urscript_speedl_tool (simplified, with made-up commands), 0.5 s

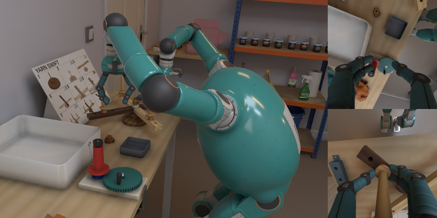R 30 514 1418, 0 100 -1, -26 -1 -96, 28, tips 0 -23 145, 12 22 147, -12 21 147. L -134 372 968, 0 100 -1, 100 0 6, 40, tips 0 30 146, 12 -28 146, -12 -28 147. Base. Camera 617, 2 38 93, 100 -6 0

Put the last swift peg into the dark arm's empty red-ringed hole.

right: speedl(in_tool([-0.004, -0.002, 0.000, 0.00, 0.00, 0.00]), a=5)
right: rq_move(228)
right: set_thumb([0.000, 0.000, 0.000])
right: set_index([0.000, 0.000, 0.000])
right: set_middle([0.000, 0.000, 0.000])
left: speedl(in_tool([0.009, 0.003, -0.006, 0.00, 0.00, -0.02]), a=5)
left: rq_move(168)
left: set_thumb([0.000, 0.005, 0.000])
left: set_index([0.000, -0.006, 0.000])
left: set_middle([0.000, -0.007, 0.000])
set_base([0.000, 0.000, 0.000])
